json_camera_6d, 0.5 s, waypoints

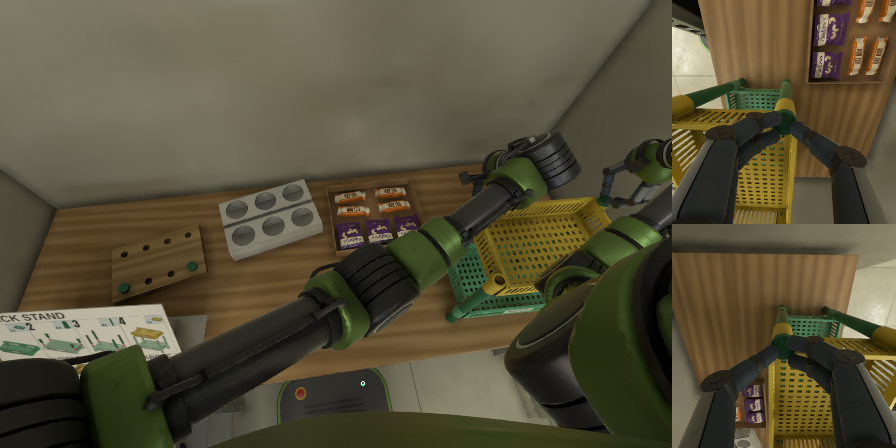R 661 -67 729, 2 53 85, 23 82 -52, 9, tips 0 -15 145, 12 12 144, -12 11 144. L 331 -39 711, 0 53 85, -3 -84 53, 9, tips 0 15 145, 12 -11 145, -12 -11 145. Base. Camera 932, 0 -51 -86
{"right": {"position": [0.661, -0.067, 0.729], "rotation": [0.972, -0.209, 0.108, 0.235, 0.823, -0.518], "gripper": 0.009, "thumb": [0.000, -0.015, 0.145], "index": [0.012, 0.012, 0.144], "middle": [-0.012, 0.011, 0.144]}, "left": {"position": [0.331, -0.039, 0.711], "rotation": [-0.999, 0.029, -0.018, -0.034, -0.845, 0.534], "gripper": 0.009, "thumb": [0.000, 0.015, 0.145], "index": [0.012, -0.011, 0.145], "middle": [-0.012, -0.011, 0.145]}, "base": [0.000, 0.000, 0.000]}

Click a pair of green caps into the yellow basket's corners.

{"right": {"position": [0.664, -0.068, 0.735], "rotation": [0.972, -0.209, 0.109, 0.235, 0.823, -0.518], "gripper": 0.000, "thumb": [0.000, 0.004, 0.137], "index": [0.012, 0.002, 0.142], "middle": [-0.012, 0.001, 0.142]}, "left": {"position": [0.331, -0.030, 0.729], "rotation": [-0.999, 0.023, -0.031, -0.036, -0.841, 0.541], "gripper": 0.025, "thumb": [0.000, 0.017, 0.146], "index": [0.012, -0.025, 0.150], "middle": [-0.012, -0.024, 0.151]}, "base": [0.000, 0.000, 0.000]}
